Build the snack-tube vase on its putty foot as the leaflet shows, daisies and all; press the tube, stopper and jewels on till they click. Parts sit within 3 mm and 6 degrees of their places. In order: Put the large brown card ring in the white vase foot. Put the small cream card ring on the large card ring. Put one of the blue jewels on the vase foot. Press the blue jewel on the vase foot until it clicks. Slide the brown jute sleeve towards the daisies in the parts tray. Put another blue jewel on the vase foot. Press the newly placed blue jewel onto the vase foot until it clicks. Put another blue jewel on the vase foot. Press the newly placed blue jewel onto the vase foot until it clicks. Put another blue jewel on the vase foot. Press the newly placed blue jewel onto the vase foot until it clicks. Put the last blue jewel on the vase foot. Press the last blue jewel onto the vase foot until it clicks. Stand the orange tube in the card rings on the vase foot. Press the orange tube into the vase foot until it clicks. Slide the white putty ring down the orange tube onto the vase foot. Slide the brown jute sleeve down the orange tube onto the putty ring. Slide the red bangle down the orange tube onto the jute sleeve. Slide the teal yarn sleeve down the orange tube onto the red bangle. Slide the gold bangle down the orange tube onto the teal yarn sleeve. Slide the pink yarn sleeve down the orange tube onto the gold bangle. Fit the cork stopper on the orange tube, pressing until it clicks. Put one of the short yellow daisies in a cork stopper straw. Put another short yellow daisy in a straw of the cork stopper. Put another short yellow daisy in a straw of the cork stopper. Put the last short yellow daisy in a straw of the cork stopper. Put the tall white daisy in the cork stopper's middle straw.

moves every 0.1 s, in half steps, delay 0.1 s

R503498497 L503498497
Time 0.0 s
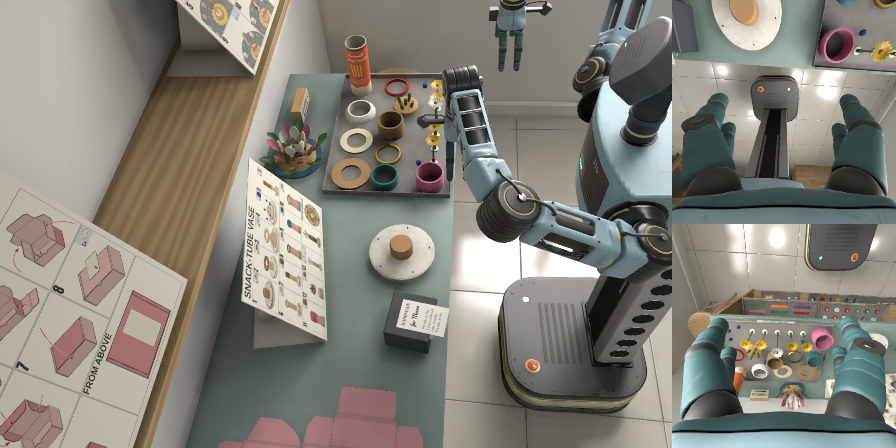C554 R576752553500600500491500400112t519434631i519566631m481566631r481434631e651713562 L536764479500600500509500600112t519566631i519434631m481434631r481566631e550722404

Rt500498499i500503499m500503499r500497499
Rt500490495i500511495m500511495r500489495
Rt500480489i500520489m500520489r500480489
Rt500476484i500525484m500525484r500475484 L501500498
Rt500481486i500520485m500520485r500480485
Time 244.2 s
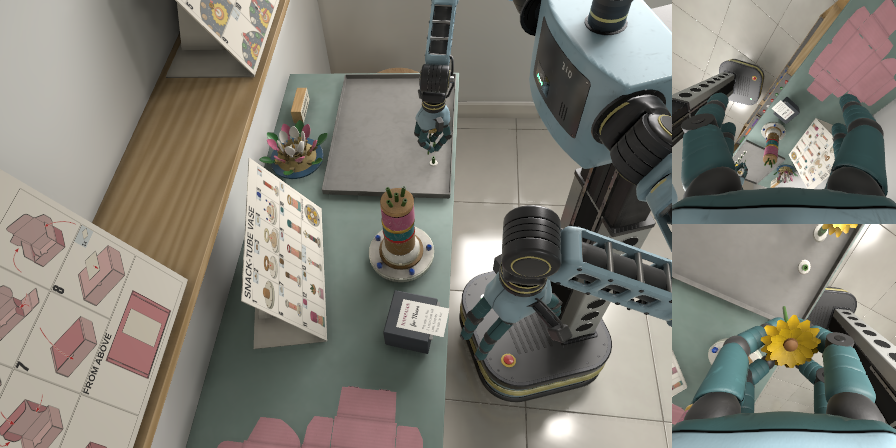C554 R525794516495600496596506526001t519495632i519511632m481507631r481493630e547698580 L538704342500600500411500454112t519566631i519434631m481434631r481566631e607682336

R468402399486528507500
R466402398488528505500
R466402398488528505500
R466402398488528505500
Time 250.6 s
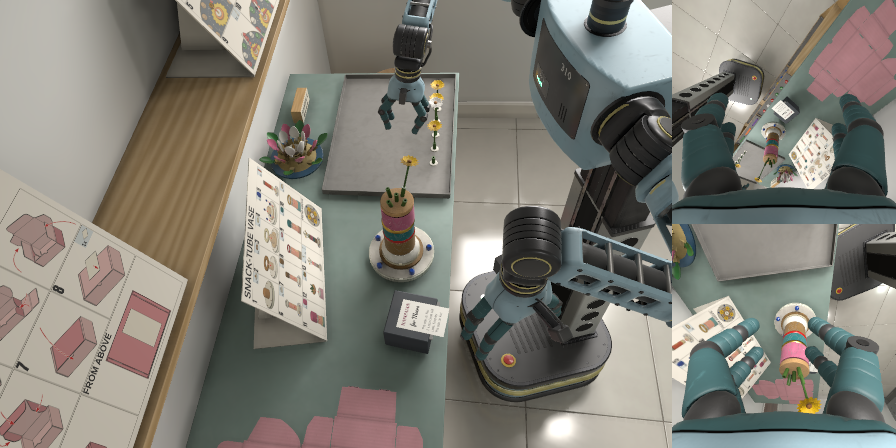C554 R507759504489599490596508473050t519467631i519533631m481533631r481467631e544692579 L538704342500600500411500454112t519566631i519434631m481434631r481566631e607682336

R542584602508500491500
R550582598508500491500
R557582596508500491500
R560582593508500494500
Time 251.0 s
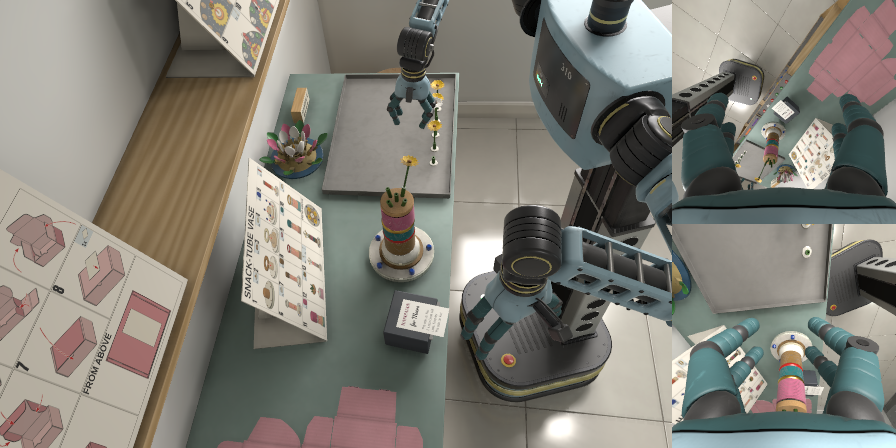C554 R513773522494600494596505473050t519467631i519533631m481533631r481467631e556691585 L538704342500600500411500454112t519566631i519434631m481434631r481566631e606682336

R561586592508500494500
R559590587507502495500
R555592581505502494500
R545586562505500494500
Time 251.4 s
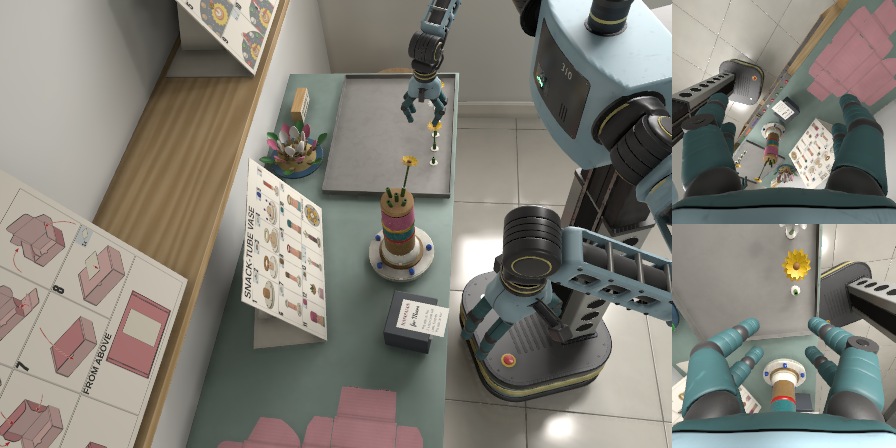C554 R524790539498600498596502473050t519467631i519533631m481533631r481467631e565689587 L538704342500600500411500454112t519566631i519434631m481434631r481566631e606682336

R532574543
R517550523
hold
R505508504
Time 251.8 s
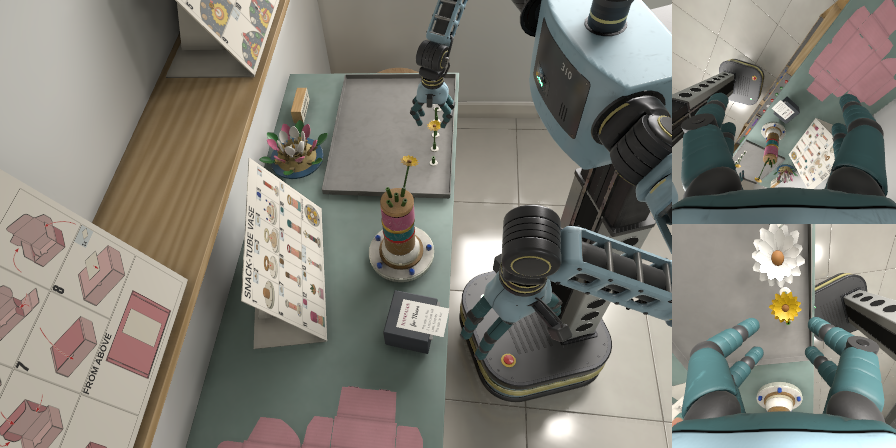C554 R529801546500600500596500473050t519467631i519533631m481533631r481467631e563691587 L538704342500600500411500454112t519566631i519434631m481434631r481566631e606682336

hold
hold
hold
R501520498
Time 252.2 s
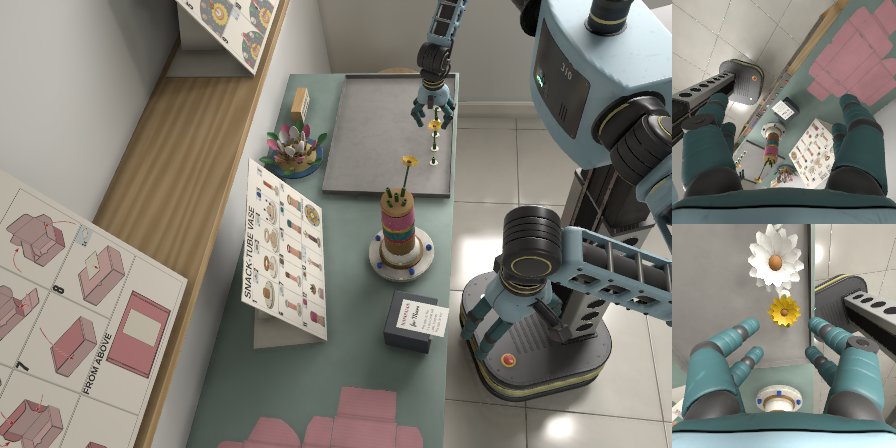C554 R529802546500600500596500473050t519467631i519533631m481533631r481467631e563691587 L538704342500600500411500454112t519566631i519434631m481434631r481566631e606682336

R501542498
R501562498
R501570498e453534481
R503570497e453534478
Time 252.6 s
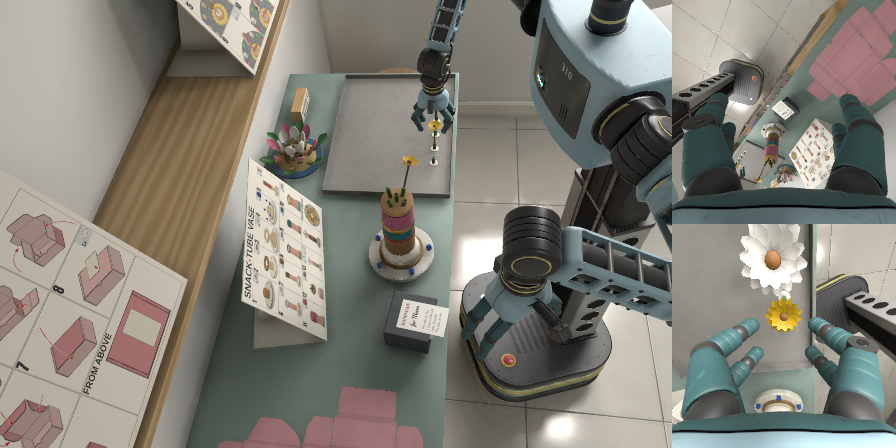C554 R529808546500600500596500473050t519467631i519533631m481533631r481467631e559695585 L538704342500600500411500454112t519566631i519434631m481434631r481566631e606682336

R501564498
R503552500
R503538500
R503522500
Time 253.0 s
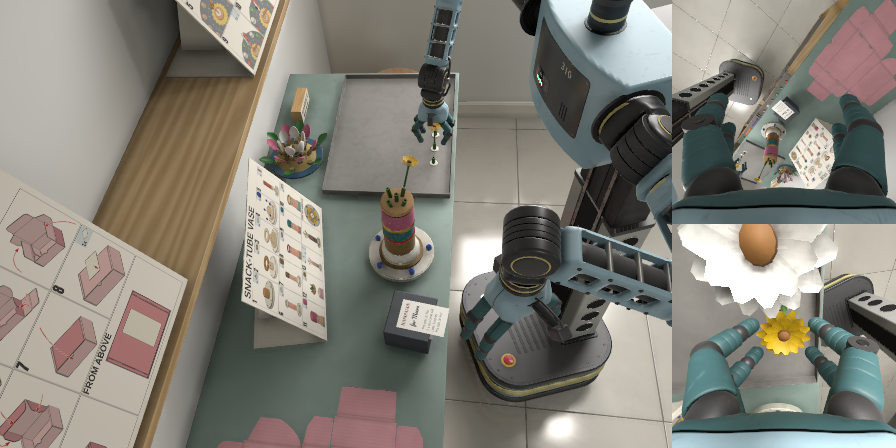C554 R529819546500600500596500473050t519467631i519533631m481533631r481467631e552700582 L538704342500600500411500454112t519566631i519434631m481434631r481566631e607682336

hold
R502502501
Rt500505501i500495500m500495500r500505500
hold
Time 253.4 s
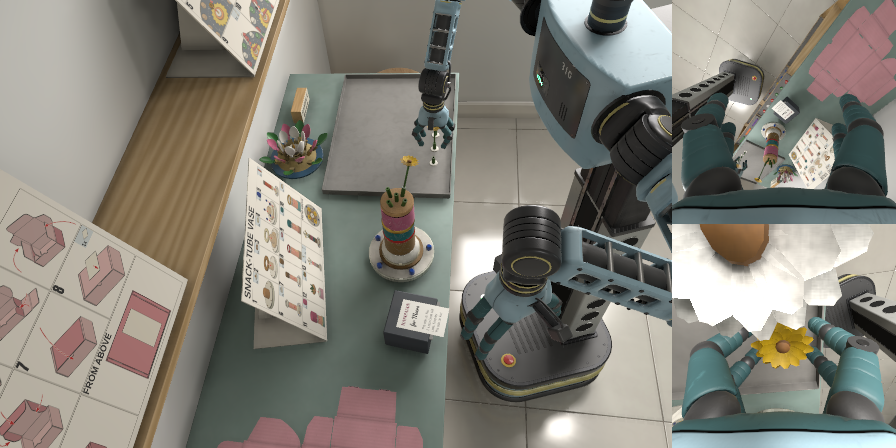C554 R529822545500600500596500473050t519467631i519533631m481533631r481467631e551702581 L538704342500600500411500454112t519566631i519434631m481434631r481566631e607682336

Rt500505500i500495500m500495500r500505500
Rt500505500i500494500m500495500r500506500
Rt500506500i500494500m500495500r500506500
Rt500505500i500494500m500495500r500506500
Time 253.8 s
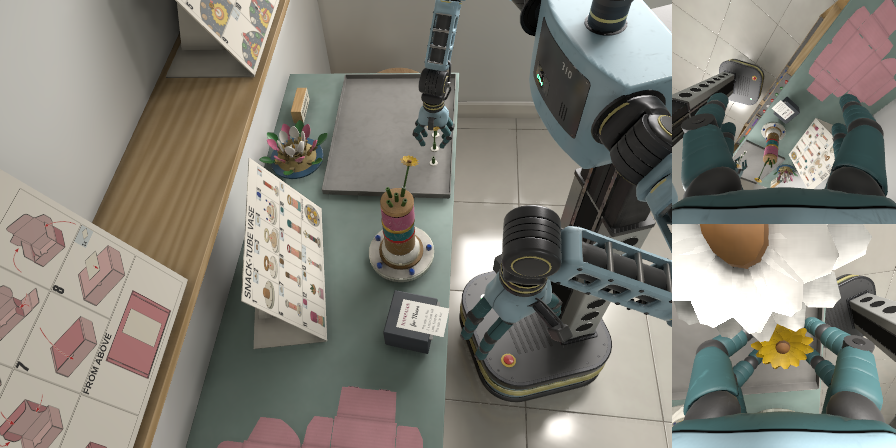C554 R529822546500600500596500473039t519473631i519528631m481528631r481472631e551702581 L538704342500600500411500454112t519566631i519434631m481434631r481566631e607682336

Rt500505500i500494500m500494500r500506500
Rt500505500i500494500m500495500r500506500
Rt500505500i500494500m500495500r500506500
Rt500505500i500494500m500495500r500506500
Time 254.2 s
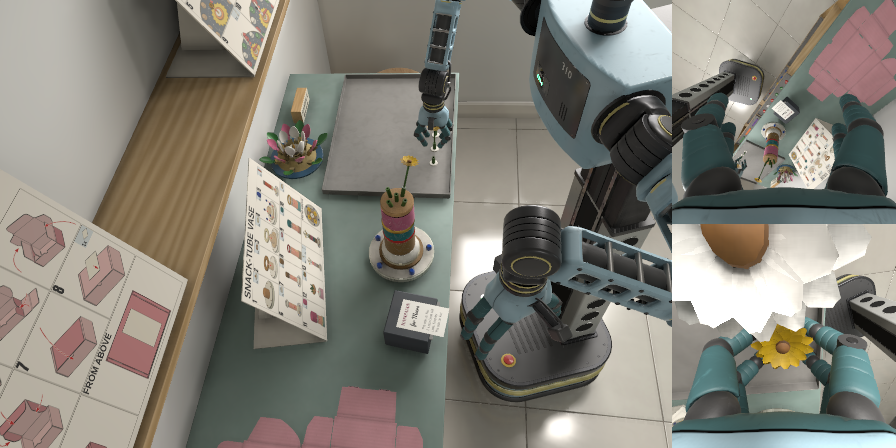C554 R529822546500600500596500473025t519479631i519521631m481522631r481479631e551702581 L538704342500600500411500454112t519566631i519434631m481434631r481566631e607682336

Rt500505500i500494500m500495500r500506500
Rt500505500i500494500m500495500r500506500
Rt500505500i500494500m500495500r500506500
Rt500505500i500494500m500495500r500506500
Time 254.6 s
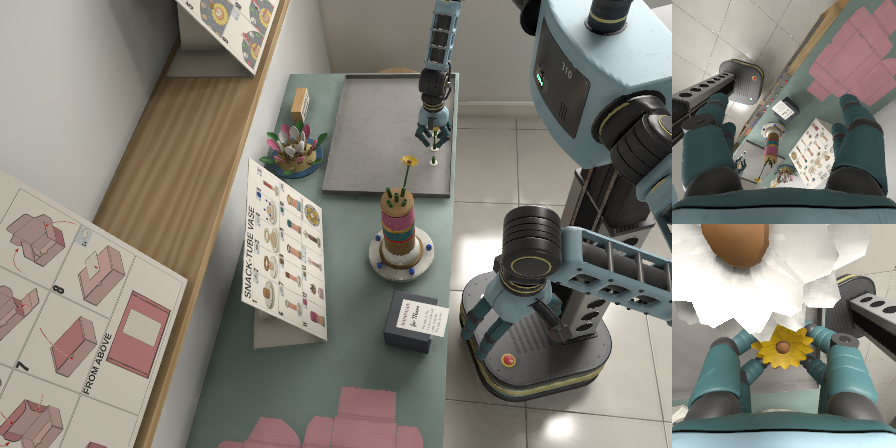C554 R529822546500600500596500473013t519485631i519514631m481516631r481486631e551702581 L538704342500600500411500454112t519566631i519434631m481434631r481566631e607682336

Rt500505500i500494500m500495500r500506500
Rt500505500i500494500m500495500r500506500
Ri500497500m500495500
Rt500500499i500499500m500495500
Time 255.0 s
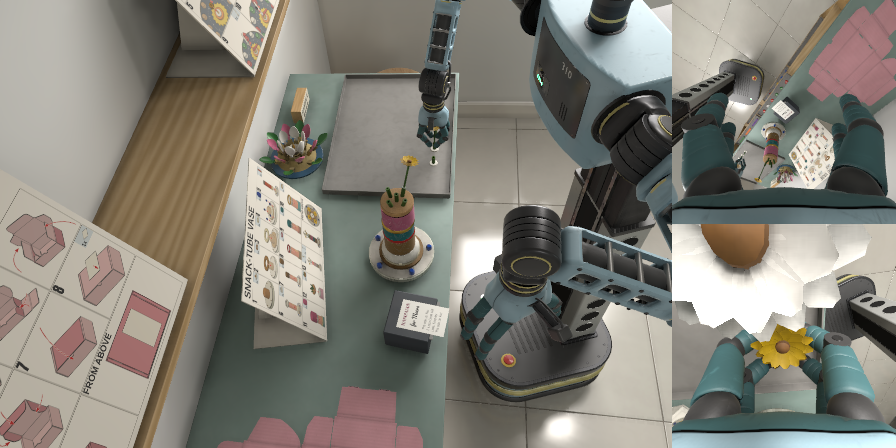C554 R529822546500600500596500473002t519490632i519509632m481511631r481493631e551702581 L538704342500600500411500454112t519566631i519434631m481434631r481566631e607682336

Rt500500499i500499499m500495500
Rt500504498i500493497m500497498r500504498
hold
Ri500494498
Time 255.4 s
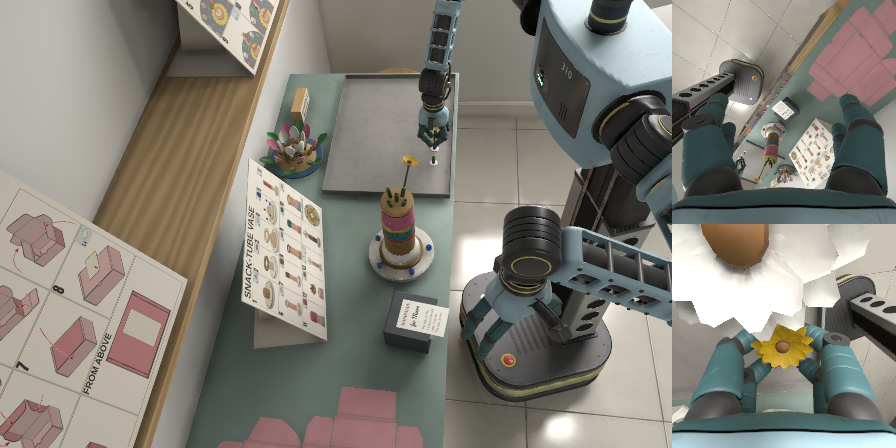C554 R529822546500600500596500473002t519490631i519508632m481508632r481494632e551702581 L538704342500600500411500454112t519566631i519434631m481434631r481566631e607682336

Rt500504499
hold
hold
R502478501
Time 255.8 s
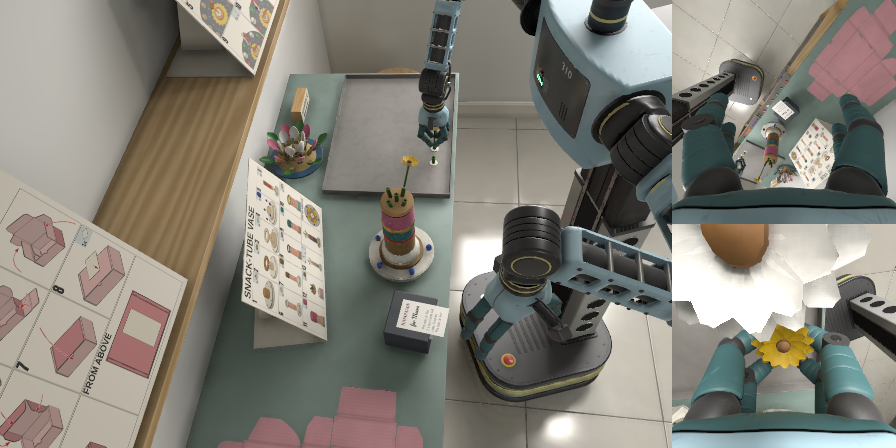C554 R529822546500600500596500473001t519491631i519508632m481508631r481495631e551702581 L538704342500600500411500454112t519566631i519434631m481434631r481566631e607682336

R502456501
R501440498
R497434495500502500500
R480432477498504499500
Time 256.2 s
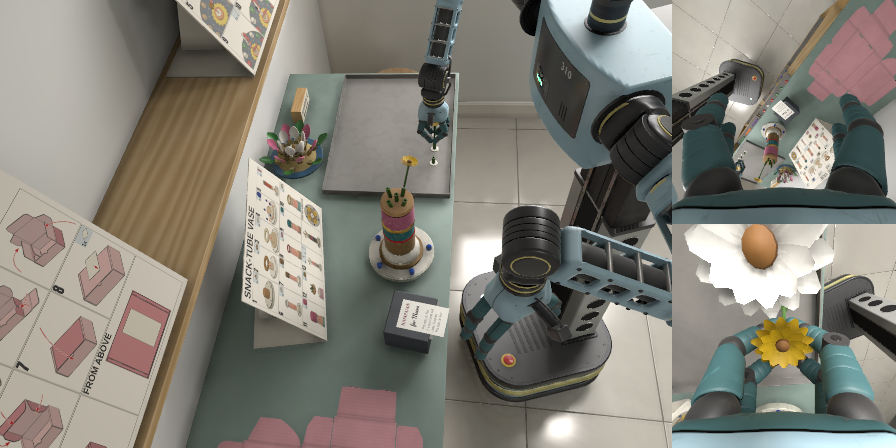C554 R529816546500600500596500473001t519491631i519508632m481509631r481495631e554699583 L538704342500600500411500454112t519566631i519434631m481434631r481566631e607682336

R461428459495506496500
R443426441494508495500
R429422429494510492500
R421420423494510492500
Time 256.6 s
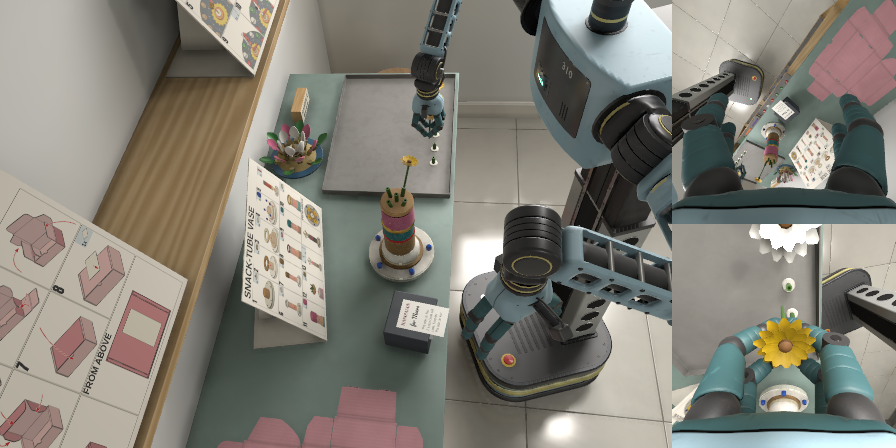C554 R522803539502600498595498470001t519491631i519508632m481509631r481495631e554695583 L538704342500600500411500454112t519566631i519434631m481434631r481566631e606682336

R421420420494510492500
R424420417492510494500
R426420414491512492500e435498465
R432420410492512491500
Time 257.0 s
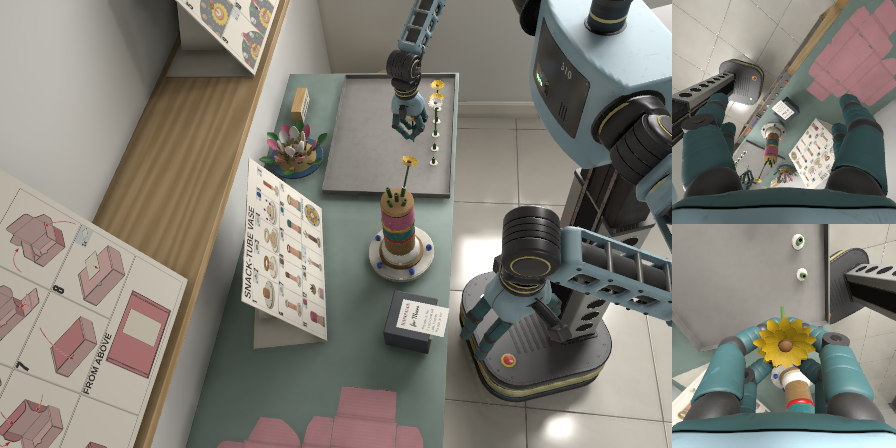C554 R511791527505600495593493465001t519491631i519508632m481509631r481495631e548696581 L538704342500600500411500454112t519566631i519434631m481434631r481566631e607682336

R434420407492512491500
R440420404494510492500
R448422401494510492500
R456422397494512492500
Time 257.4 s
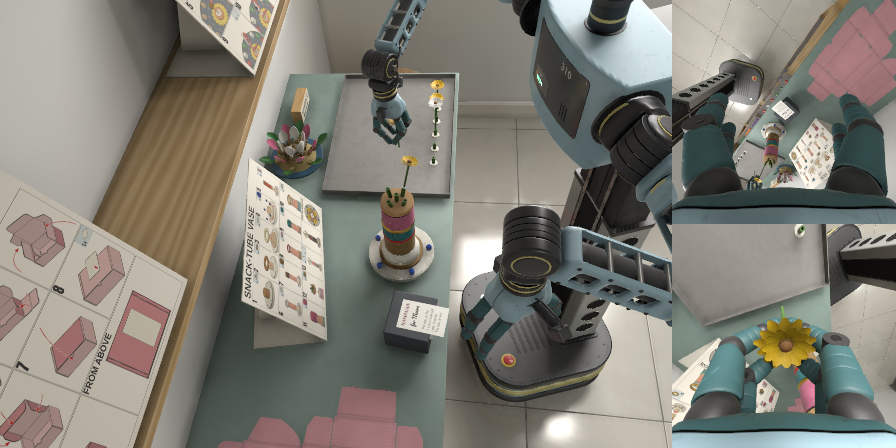C554 R499778511510599490590487459001t519491631i519508632m481509631r481495631e537695574 L538704342500600500411500454112t519566631i519434631m481434631r481566631e607682336

R463420395494512492500
R470420393494512492500
R476422390494510492500
R480426388494510492500
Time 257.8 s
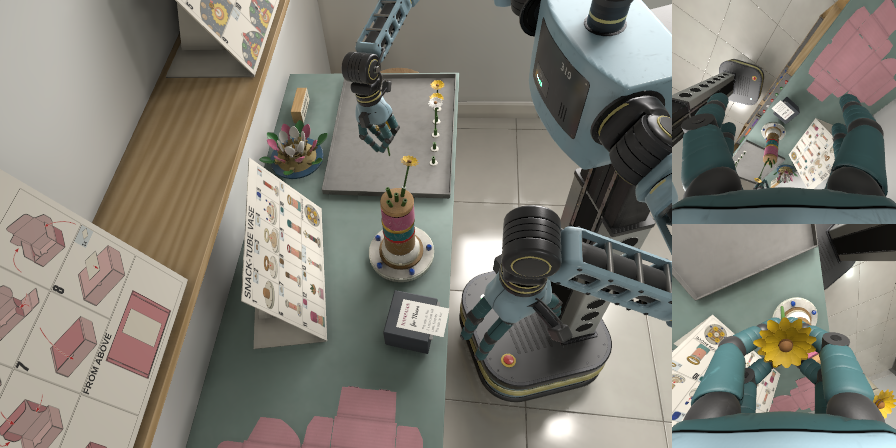C554 R492765494514598487586481453001t519491631i519508632m481509631r481495631e526694563 L538704342500600500411500454112t519566631i519434631m481434631r481566631e607682336

R481430387494510492500
R483438388494512492500
R485450395494510492500
R488476419495508493500
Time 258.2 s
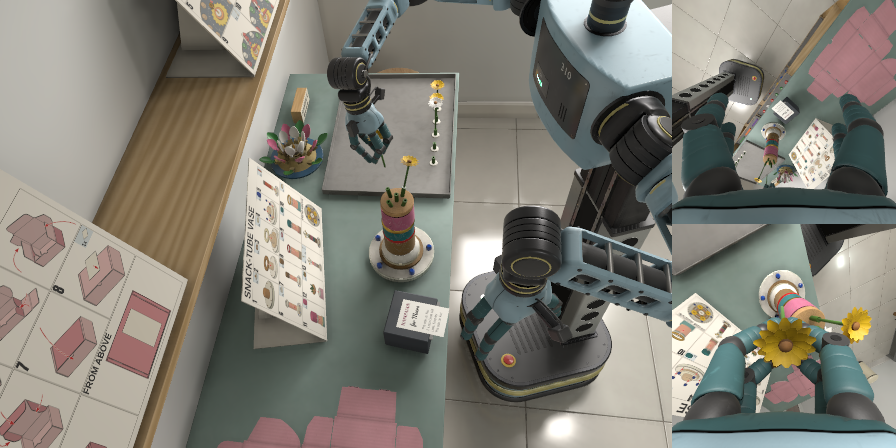C554 R488753474518597483582475449001t519491631i519508632m481509631r481495631e517693550 L538704342500600500411500454112t519566631i519434631m481434631r481566631e607682336

R491500445495506496500
R498510472
hold
hold
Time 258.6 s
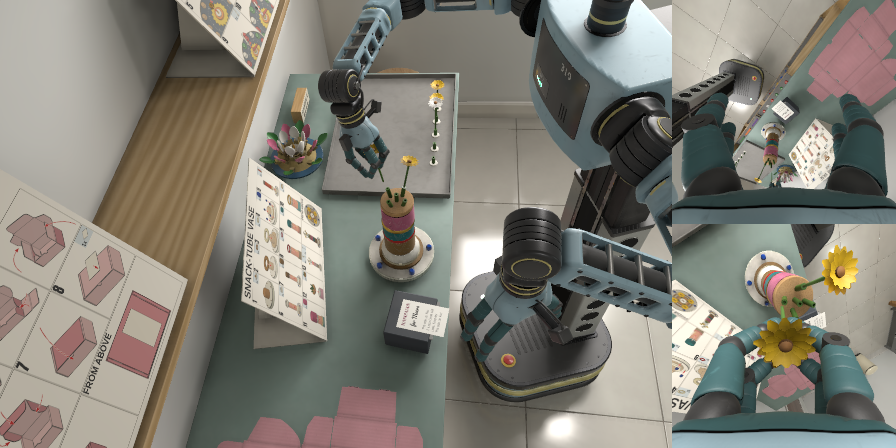C554 R486751463521596480579471446001t519491631i519508632m481509631r481495631e513693540 L538704342500600500411500454112t519566631i519434631m481434631r481566631e607682336

hold
hold
hold
R505508504497500497500
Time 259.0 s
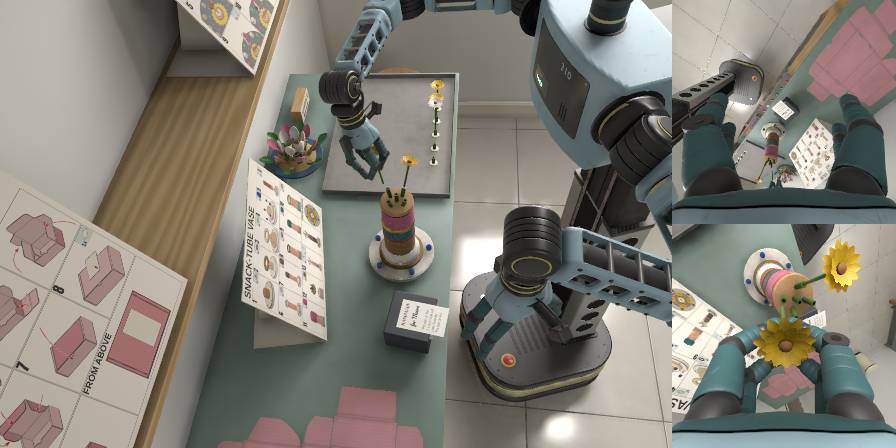C554 R486752462521596480579471446001t519491631i519508632m481509631r481495631e513693540 L538704342500600500411500454112t519566631i519434631m481434631r481566631e607682336

R507518504495500493500
R509522505
R509522502497500495500
R507520501
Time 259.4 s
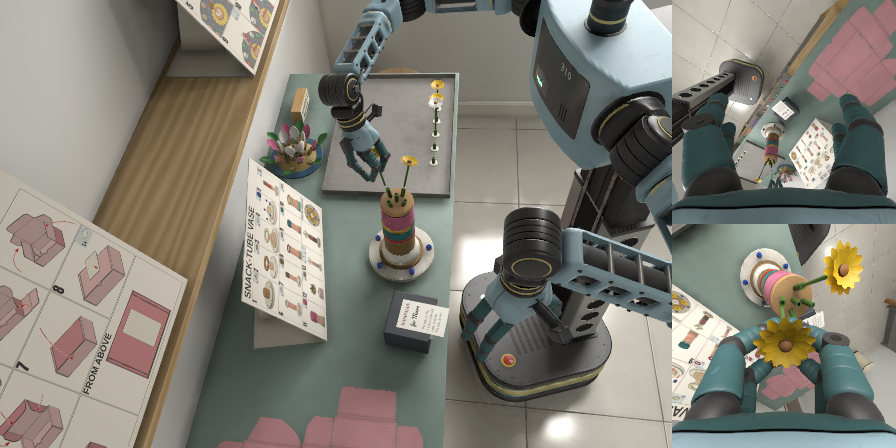C554 R487754462523595478578468447001t519491631i519508632m481509631r481495631e513695540 L538704342500600500411500454112t519566631i519434631m481434631r481566631e607682336

R507522498
R508524497e496504489
R508528497
R508528497
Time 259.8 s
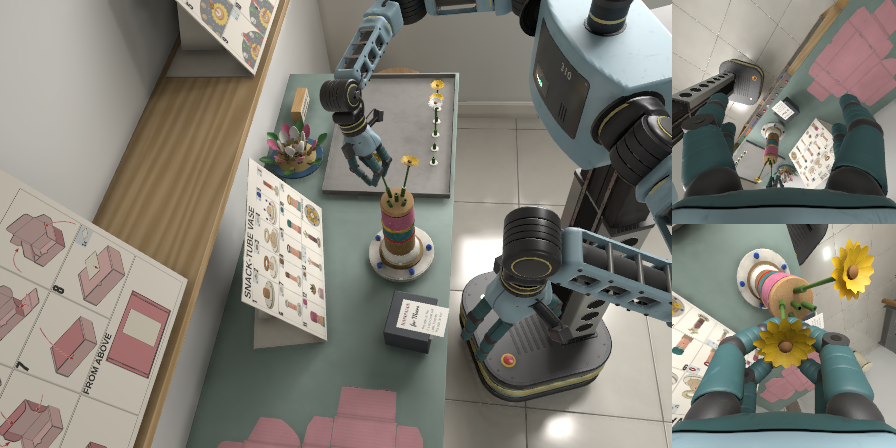C554 R488758462524594477578467447001t519491631i519508632m481509631r481495631e513696540 L538704342500600500411500454112t519566631i519434631m481434631r481566631e607682336

R507526498
R506516500
hold
hold
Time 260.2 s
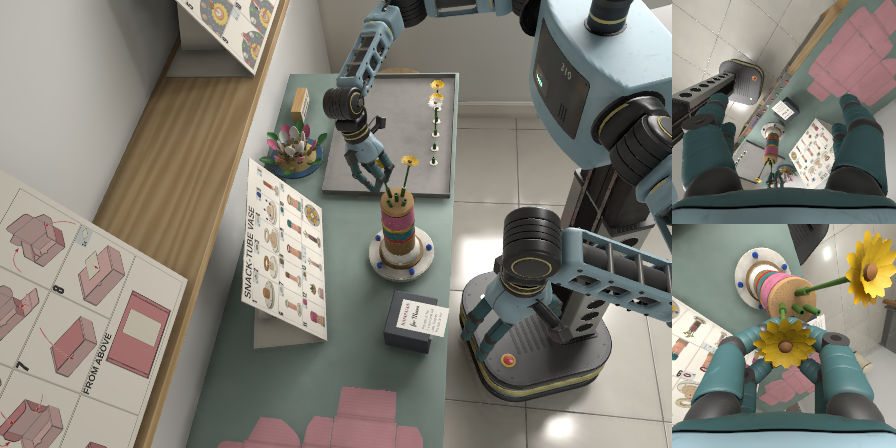C554 R489762461524594477578467447001t519491631i519508632m481509631r481495631e513697539 L538704342500600500411500454112t519566631i519434631m481434631r481566631e607682336

Rt500502499i500495498m500498499
Rt500501500i500498500m500499500r500501500
Rt500499500i500501500m500501500r500499500
Rt500497500i500504500m500503500r500496500
Rt500495500i500505500m500505500r500494500
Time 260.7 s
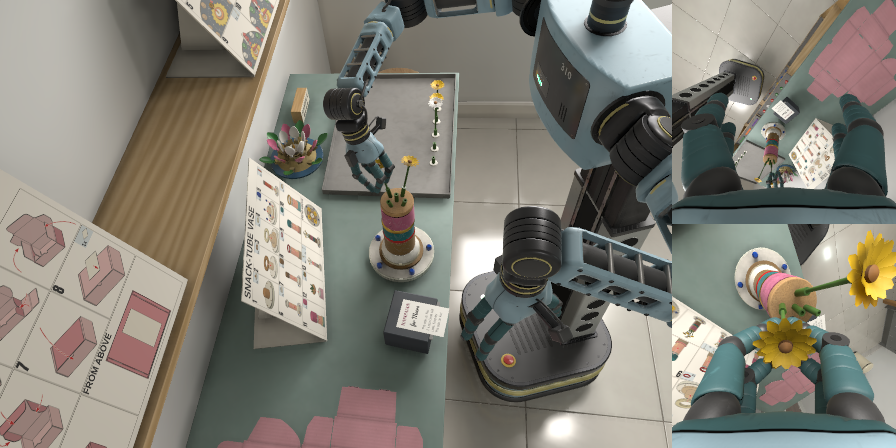C554 R489762461524594477578467447002t519491632i519509632m481509631r481495631e513698539 L538704342500600500411500454112t519566631i519434631m481434631r481566631e607682336

Rt500484500i500517499m500516500r500482500
Rt500478500i500523499m500523500r500475500
Ri500519499m500519500
hold
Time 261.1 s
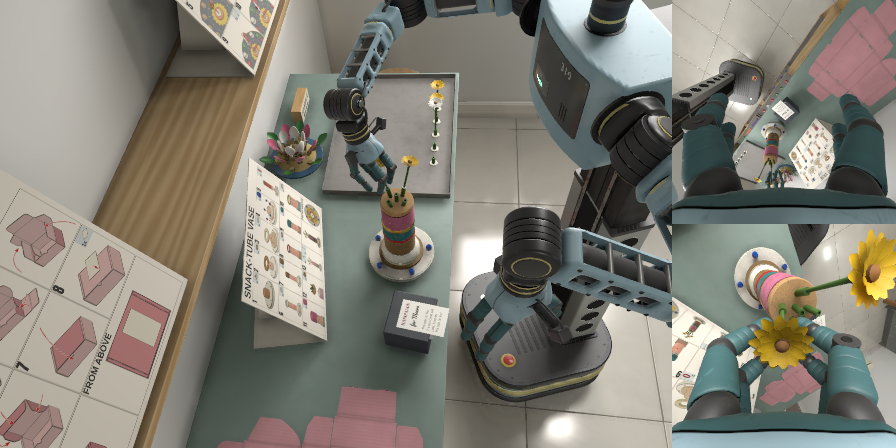C554 R489762461524594477578467447029t519477632i519522632m481522631r481481632e513698539 L538704342500600500411500454112t519566631i519434631m481434631r481566631e607682336

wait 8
R502500504
hold
hold
R497472510
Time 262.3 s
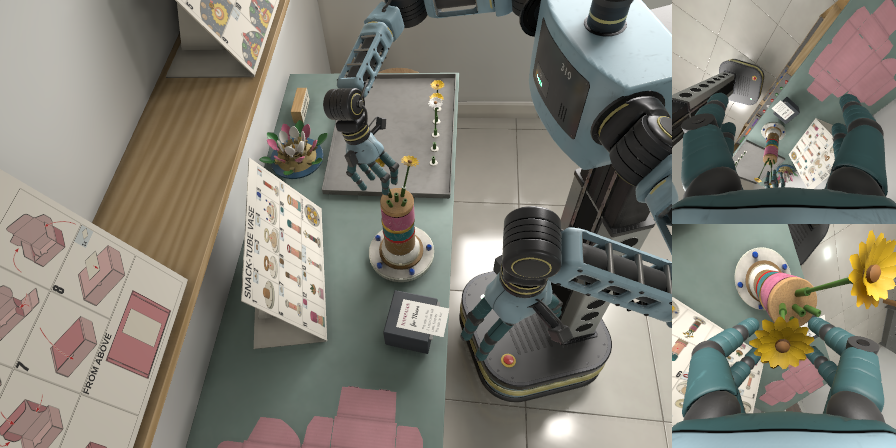C554 R489762461524594477578467447050t519467631i519533631m481533631r481467631e513698539 L538704342500600500411500454112t519566631i519434631m481434631r481566631e607682336

R490442515
R486416520
R485404521
R486406520
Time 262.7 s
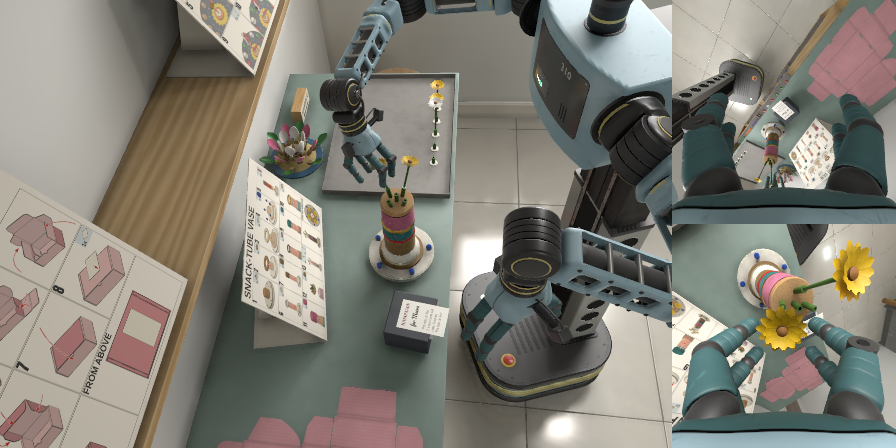C554 R487755462524594477578467447050t519467631i519533631m481533631r481467631e514695541 L538704342500600500411500454112t519566631i519434631m481434631r481566631e607682336

R492418519501500498500
R506448534504508498500
R518478552508518497500
R532506583511532496500
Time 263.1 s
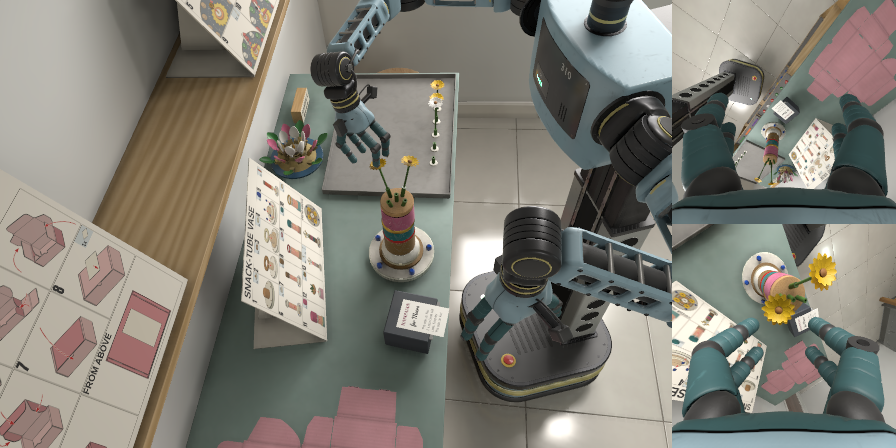C554 R485741466524594478577467445050t519467631i519533631m481533631r481467631e514689543 L538704342500600500411500454112t519566631i519434631m481434631r481566631e607682336

R541526606514540496500
R548540622517546496500
R550548627518550494500
R550552627517550496500
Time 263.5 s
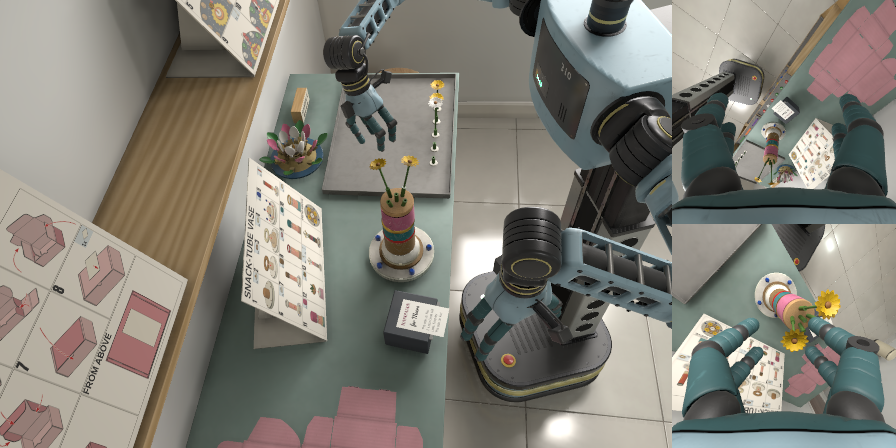C554 R491744481521596480564471428050t519467631i519533631m481533631r481467631e521689557 L538704342500600500411500454112t519566631i519434631m481434631r481566631e607682336

R550554627517550496500
R550556627517550496500
R550556627517550496500
R550554627515550497500
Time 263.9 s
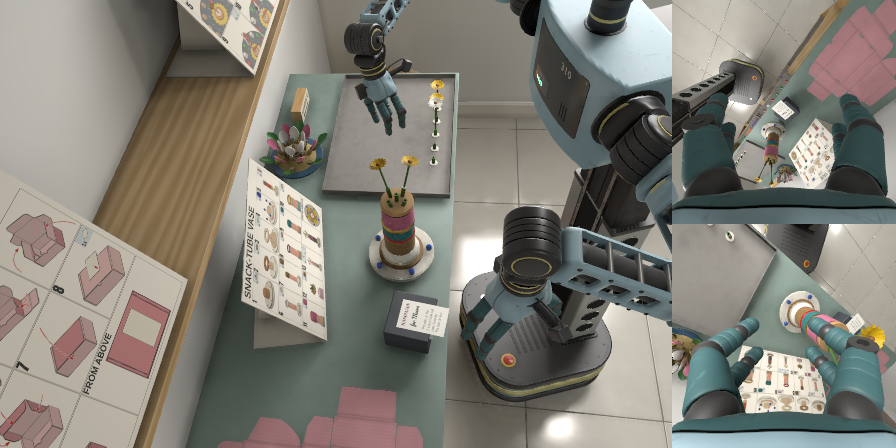C554 R499753502517597483539478411050t519467631i519533631m481533631r481467631e535690573 L538704342500600500411500454112t519566631i519434631m481434631r481566631e607682336

R550554624514550499500
R550554624514552499500
R550554624514552499500
R550552624514552499500
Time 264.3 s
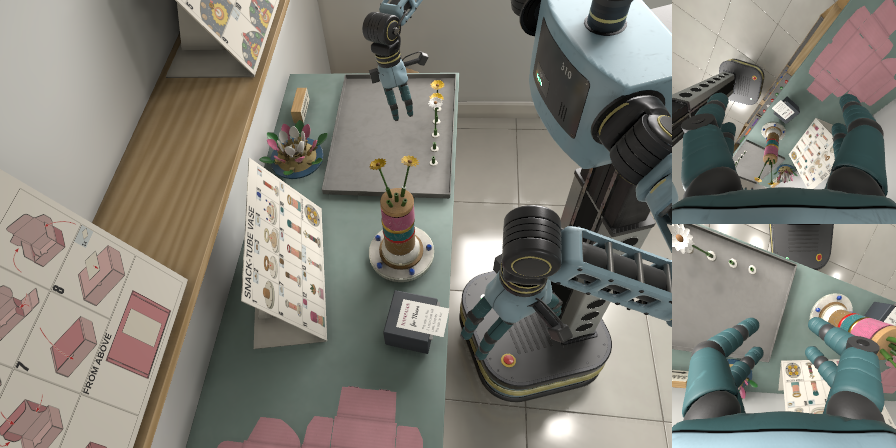C554 R506762523513598486511485402050t519467631i519533631m481533631r481467631e552690583 L538704342500600500411500454112t519566631i519434631m481434631r481566631e607682336

R550552624513550500500
R550552624513550500500e588484517
R550552624512550502500e583484513
R550552624512552502500e576486507
